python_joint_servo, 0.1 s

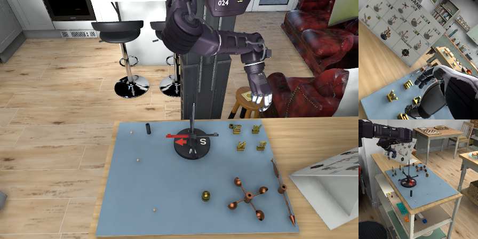R joints 80 17 -116 121 29 -80 109, 401 37 168, 0 0 -100, 98 18 0, 44, tips 13 11 105, 20 67 106, 5 67 105, -8 34 55, -18 33 50. Torso joints 889. Base. Camera 909 -342 721, -66 12 -74, 20 98 -1
arm.servo_j([1.391, 0.300, -2.028, 2.106, 0.498, -1.404, 1.900])
arm.gripper.move(0.044)
arm.move_thumb(0.013, 0.011, 0.105)
arm.move_index(0.020, 0.067, 0.106)
arm.move_middle(0.005, 0.067, 0.105)
arm.move_ring(-0.008, 0.034, 0.055)
arm.move_little(-0.018, 0.033, 0.050)
torso.move(0.889)
base.move(0.000, 0.000, 0.000)

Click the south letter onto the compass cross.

arm.servo_j([1.390, 0.293, -2.026, 2.102, 0.502, -1.408, 1.900])
arm.move_thumb(0.013, 0.012, 0.104)
arm.move_middle(0.005, 0.068, 0.105)
arm.move_little(-0.017, 0.032, 0.050)
base.move(0.000, 0.012, -0.050)
